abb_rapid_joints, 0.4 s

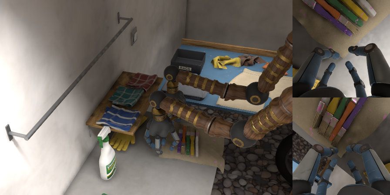R joints 4 15 -1 83 0 -103 -2, 635 -272 960, -7 0 -100, 100 -1 -7, 51, tips 0 -26 177, 35 0 179, 0 44 179, -34 0 179. L joints -44 27 28 69 -11 -98 20, 633 -45 959, -9 0 -100, -100 -3 9, 69, tips 0 45 178, 20 0 170, 0 -44 179, -34 0 179. Torso joints 666. Base. Camera 279 1205 2206, 27 -76 -59, -95 -32 -1
T_ROB_R: MoveAbsJ [4.0,15.2,-1.2,83.4,0.1,-102.6,-2.3], vmax, fine, tool0;
T_ROB_R: g_MoveTo 51.3;
T_ROB_R: Set_thumb [0.0,-26.4,176.7];
T_ROB_R: Set_index [34.6,0.2,179.1];
T_ROB_R: Set_middle [0.0,44.4,178.7];
T_ROB_R: Set_ring [-34.4,0.2,178.8];
T_ROB_L: MoveAbsJ [-44.0,26.6,27.8,69.4,-10.6,-97.6,19.9], vmax, fine, tool0;
T_ROB_L: g_MoveTo 69.3;
T_ROB_L: Set_thumb [0.0,44.6,178.4];
T_ROB_L: Set_index [20.2,-0.3,170.0];
T_ROB_L: Set_middle [-0.4,-44.4,178.7];
T_ROB_L: Set_ring [-34.5,0.0,178.6];
Set_torso [666.1];
Set_base [0.0,0.0,0.0];

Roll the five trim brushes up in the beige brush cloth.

T_ROB_R: MoveAbsJ [4.0,15.2,-1.2,83.5,0.1,-102.6,-2.3], vmax, fine, tool0;
T_ROB_R: g_MoveTo 23.9;
T_ROB_R: Set_thumb [0.0,2.8,159.8];
T_ROB_R: Set_index [34.2,0.2,178.5];
T_ROB_R: Set_middle [0.0,44.3,178.7];
T_ROB_R: Set_ring [-34.0,0.2,178.8];
T_ROB_L: g_MoveTo 69.5;
T_ROB_L: Set_thumb [0.0,44.1,178.0];
T_ROB_L: Set_index [32.0,-0.3,176.8];
T_ROB_L: Set_middle [-0.4,-43.7,178.7];
T_ROB_L: Set_ring [-34.5,-0.1,178.6];
